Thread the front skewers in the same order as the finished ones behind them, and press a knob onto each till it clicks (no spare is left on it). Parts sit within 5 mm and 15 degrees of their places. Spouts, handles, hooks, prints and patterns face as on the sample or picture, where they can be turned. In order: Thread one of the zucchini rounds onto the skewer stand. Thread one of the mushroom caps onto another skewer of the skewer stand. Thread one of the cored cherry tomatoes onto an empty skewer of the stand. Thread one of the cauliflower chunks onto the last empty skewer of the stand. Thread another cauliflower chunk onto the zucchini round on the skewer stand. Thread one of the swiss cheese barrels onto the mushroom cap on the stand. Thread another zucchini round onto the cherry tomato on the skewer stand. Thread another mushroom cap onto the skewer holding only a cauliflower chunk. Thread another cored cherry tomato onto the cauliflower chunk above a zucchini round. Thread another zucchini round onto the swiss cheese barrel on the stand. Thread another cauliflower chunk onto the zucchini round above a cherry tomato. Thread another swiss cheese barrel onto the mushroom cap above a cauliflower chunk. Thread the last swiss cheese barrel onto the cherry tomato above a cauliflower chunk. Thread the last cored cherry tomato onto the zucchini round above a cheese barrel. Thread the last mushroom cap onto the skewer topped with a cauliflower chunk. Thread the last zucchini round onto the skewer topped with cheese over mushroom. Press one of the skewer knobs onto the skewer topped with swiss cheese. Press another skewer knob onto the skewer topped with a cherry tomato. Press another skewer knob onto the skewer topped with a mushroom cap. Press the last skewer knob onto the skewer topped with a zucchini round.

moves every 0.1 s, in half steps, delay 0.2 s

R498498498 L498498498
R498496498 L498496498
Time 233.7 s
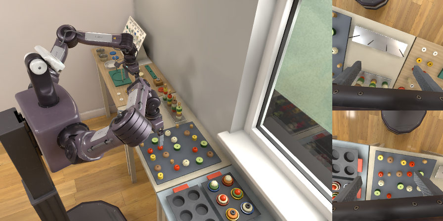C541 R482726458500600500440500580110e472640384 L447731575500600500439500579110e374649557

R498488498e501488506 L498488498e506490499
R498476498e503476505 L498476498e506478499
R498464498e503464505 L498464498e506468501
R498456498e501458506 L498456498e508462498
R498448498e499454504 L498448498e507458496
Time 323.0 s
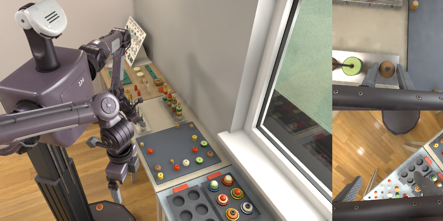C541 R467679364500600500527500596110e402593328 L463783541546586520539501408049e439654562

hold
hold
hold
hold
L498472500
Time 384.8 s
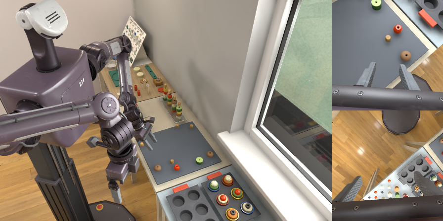C541 R467679364500600500527500596110e402593328 L482770481547587482464501407049e439666560

L515530446500512500500
L506516472500506500500
hold
hold
L497498503500500500500
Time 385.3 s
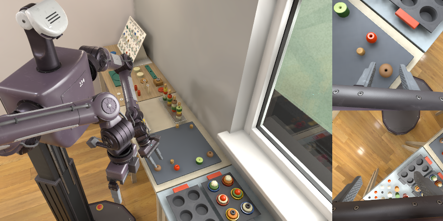C541 R467679363500600500527500596110e402593328 L487780464544587475451500413049e439684550

L496502501
L497522503
L495540505500500500497
L497540503
L498530500
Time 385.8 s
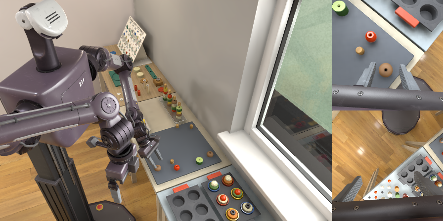C541 R467679364500600500527500596110e402593328 L487782464544587475451500413049e439685550

L496520501
L498512500500500500497
hold
L498500500500500500497
L498498500
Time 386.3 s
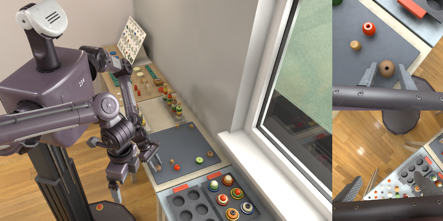C541 R467679364500600500527500596110e402593328 L487790465543587475451500413043e438689547

L498498500500500500497
hold
L498498500500500500497
L498494502
L495476513500496500497
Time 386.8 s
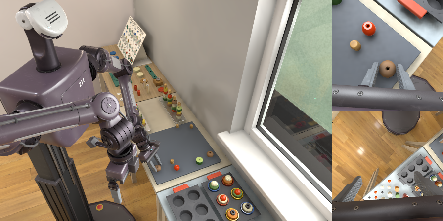C541 R467679364500600500527500596110e402593328 L487790465543587475451500413038e438689547

L490454529500492500500
L481436547500486500497
L477426562500482498500
L475432575500480498497
L473440584500476500500
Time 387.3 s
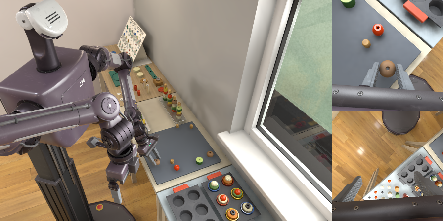C541 R467679364500600500527500596110e402593328 L484779473545587479458500409036e438676556

L470450590500474500500
L469458593500474500500
L467466595500472500500
L466472599502472500500
L464474600502472500500
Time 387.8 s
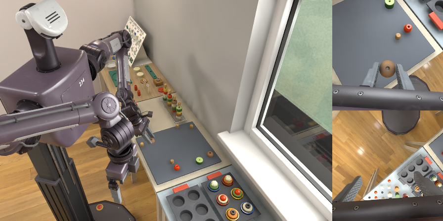C541 R467679364500600500527500596110e402593328 L477764497549587490480499402036e440649563

L464474600500472500500
L466478599500472500500
L466482599502472500500
L465484602502472500500
L463488602500472500500
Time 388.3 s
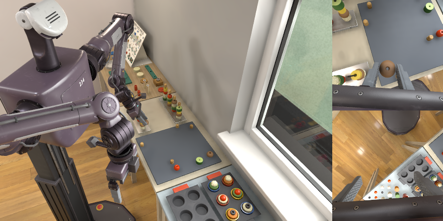C541 R467679364500600500527500596110e402593328 L468758522550587502504500400036e445633561

L463496602500470500500
L464500598502472500500
L470504580502478500500
L478504560502482500500
L486502532
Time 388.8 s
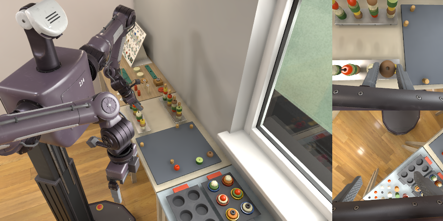C541 R467679364500600500527500596110e402593328 L458756553547587516533500406035e447625558

L493500508500498500500
hold
hold
hold
hold
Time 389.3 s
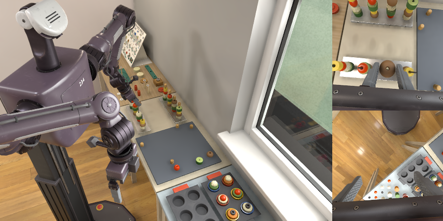C541 R467679364500600500527500596110e402593328 L456757559546587519539500408035e447626559

L495502495
L492508493
L495510495
L497512497
L498516498
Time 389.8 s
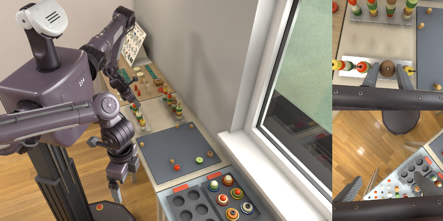C541 R467679364500600500527500596110e402593328 L456758558546587519539500408035e446627559

L498520498
L498522500
L497524497
L497524497500500500497
L497526497
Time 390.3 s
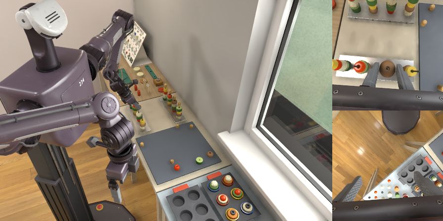C541 R467679364500600500527500596110e402593328 L456764558546587520539500408035e444633561

L497526497
L499524496
L499522496
L497516497498500500514
L497510497
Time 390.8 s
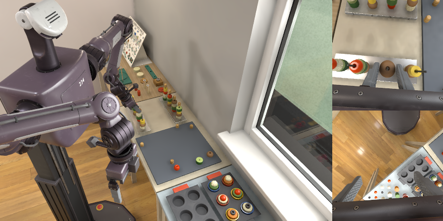C541 R467679364500600500527500596110e402593328 L456770558546586520539501408035e442638562

hold
L499504496500500500500
hold
hold
hold
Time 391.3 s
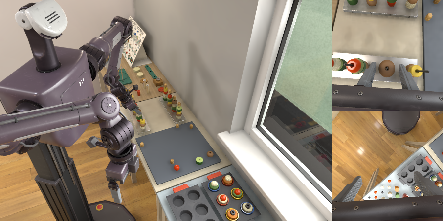C541 R467679364500600500527500596110e402593328 L456772558546587520539500408049e442640563

hold
hold
hold
L499470496
L505442493500502500500
L522428477500506500500
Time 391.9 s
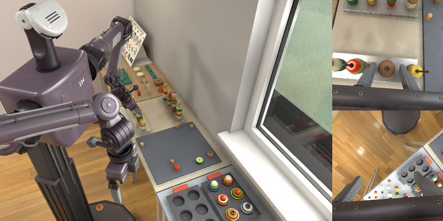C541 R467679364500600500527500596110e402593328 L456772558546587520539500408049e442640563

L540426459500508500500
L557450443500512500500
L571480432500516500500
L575506429500518500500
L575520429500516498500
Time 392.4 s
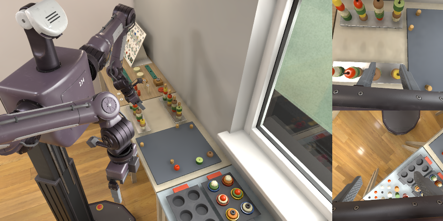C541 R467679364500600500527500596110e402593328 L465755549547587517533500406049e447623558

L573528431500516498500
L573528429500518500500
L573528429500516500500
L572528427500516500500
L574528427500516500500
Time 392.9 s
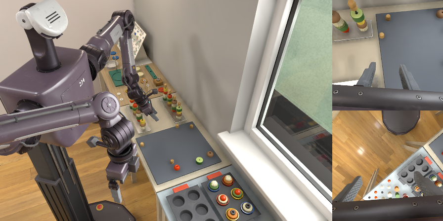C541 R467679364500600500527500596110e402593328 L486761530549586509517500401049e444632561

L573526429498516500500
L573526429498518500500
L572526427500518500500
L572524427500516500500
L572522427500516500500
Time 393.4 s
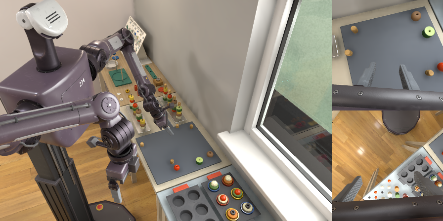C541 R467679364500600500527500596110e402593328 L508769510550587501501500400049e442658561

L574520427500516500500
L574520427500516498500
L574518427500518498500
L571518430500516500500
L557514443500512500500
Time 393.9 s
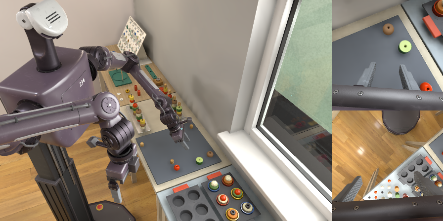C541 R467679364500600500527500596110e402593328 L531777488549587492484500401049e450686544

L540508459500510500500
L520502479
L505500495500502498500
hold
hold
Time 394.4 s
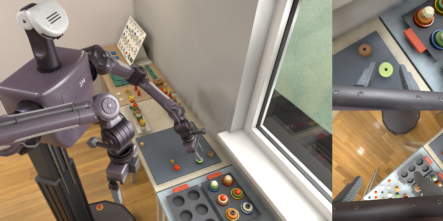C541 R467679363500600500527500596110e402593328 L543780476548587488475500403049e457691535

hold
L498498498
L498508498
L496528501
L496540501500500500495
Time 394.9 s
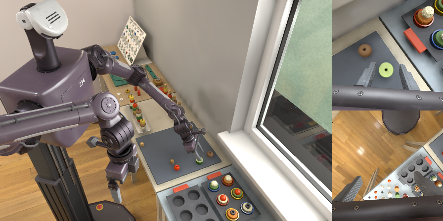C541 R467679364500600500527500596110e402593328 L543780476548587487474500403049e457691535

L498536502
L498524500500500500495
L498514500500500500495
L498506498500500500495
hold
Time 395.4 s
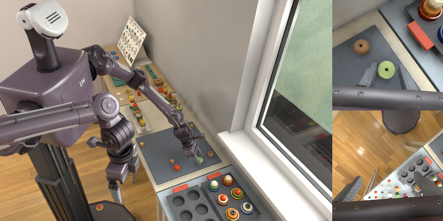C541 R467679364500600500527500596110e402593328 L543789476548587487474500403044e457694531

L498498500500500500495
L498498500500500500495
L498498500
L498498500500500500495
L498498500500500500504
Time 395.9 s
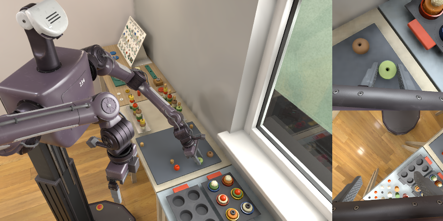C541 R467679364500600500527500596110e402593328 L543790476548587487474500403039e457694530

hold
L498498500500500498504
hold
L496498499500500500500
hold
hold
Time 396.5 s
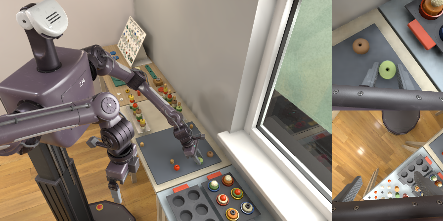C541 R467679364500600500527500596110e402593328 L543790476548587487474500403037e457694531

hold
L491474506500498500500
L479448517500494500500
L457438536500490500500
L436440553500486500500
L423450562500482500500
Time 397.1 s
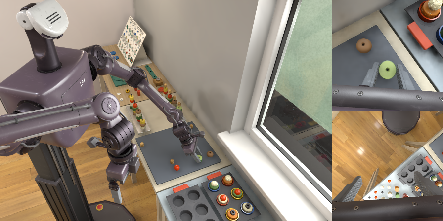C541 R467679363500600500527500596110e402593328 L541784477549587488476500403037e455692535

L418460565500480500500
L416468567500480500500
L418472567500480500500
L418474567500480500500
L416474567500482500500
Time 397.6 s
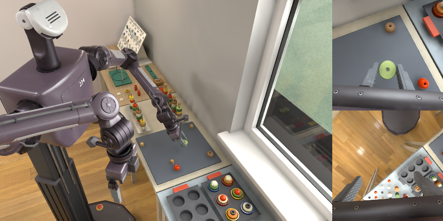C541 R467679364500600500527500596110e402593328 L519771496550586497495500400037e443671557

L414474568500482500500
L414474568500480500500
L416474565502480500500
L416474565502480500500
L414476568500480500500
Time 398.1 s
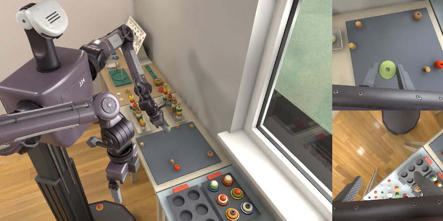C541 R467679364500600500527500596110e402593328 L496764515550586506513499401036e443643562

L414476568500480500500
L414480568500480500500
L416484565500480500500
L430488554502484500500
L447494540502488500500
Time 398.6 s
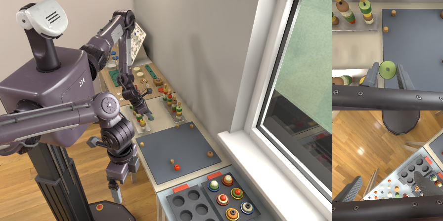C541 R467679364500600500527500596110e402593328 L475758532548587515530500405036e446629560

L472498522
hold
hold
hold
hold
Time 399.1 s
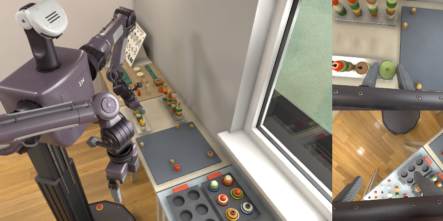C541 R467679364500600500527500596110e402593328 L463756542546587520539500408037e447627559

L496498499
L496504499
L495514497
L495522497
L495524497
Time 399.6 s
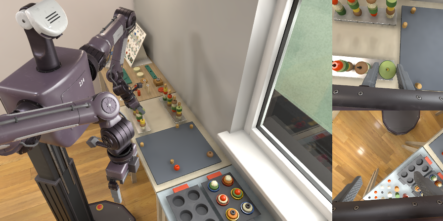C541 R467679364500600500527500596110e402593328 L463758541546587520539500408037e447629559

L496526499
L497534497
L497540497
L497544497498498500504
L497538495
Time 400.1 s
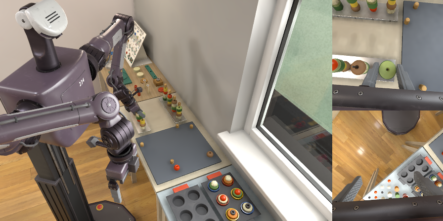C541 R467679364500600500527500596110e402593328 L463766542546586520539501408036e443638562

L497526495
L497516497498502500514
hold
hold
hold
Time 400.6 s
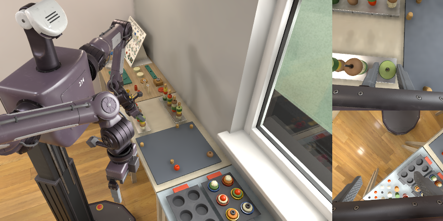C541 R467679364500600500527500596110e402593328 L463772542547586520539500408036e441643563

hold
hold
hold
hold
hold
